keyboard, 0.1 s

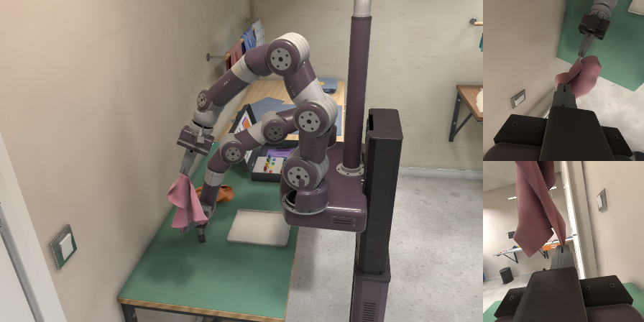R -235 844 1140, -20 -31 -93, -98 2 21, 2. L -203 611 1118, -43 90 -8, 90 42 -13, 2. Base. Camera 1040, -3 47 88, 100 6 0

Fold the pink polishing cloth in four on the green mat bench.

R> x1 L> r1 z3
